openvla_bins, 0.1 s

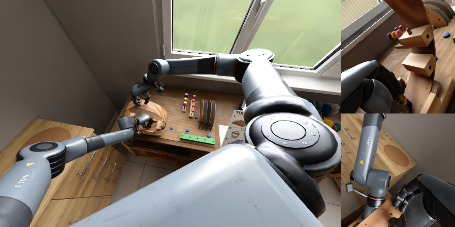R -157 -60 631, -2 56 83, -99 12 -11, 20, tips 17 28 123, 25 65 124, 6 65 125, -14 66 121. L -159 80 844, 12 47 87, -62 72 -31, 20, tips 18 -26 124, 25 -62 125, 6 -62 124, -14 -42 56. Base. Head -25 56. Camera 817, 0 -56 -83

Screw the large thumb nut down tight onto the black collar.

128 128 128 128 128 128 59 128 128 128 128 128 128 128 128 128 128 128 128 128 128 128 128 128 128 15 129 133 130 128 126 129 128 126 129 128 128 128 128 128 128 128 128
